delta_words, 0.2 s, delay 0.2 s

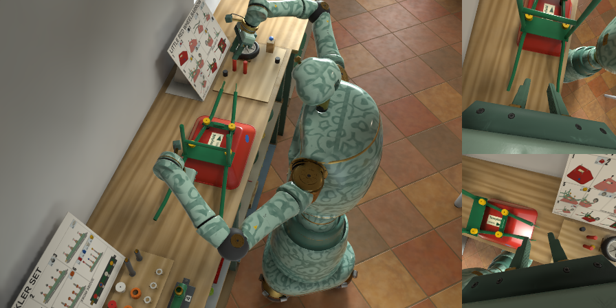R 15 1237 1415, -41 91 -10, -21 1 98, 36. L -153 1288 850, 13 90 41, 95 0 -30, 34. Base. Camera 2391, 0 80 59, 100 0 0

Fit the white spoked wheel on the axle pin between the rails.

R right 0 tipaway 0 L right 0 tipaway 0 B494447500
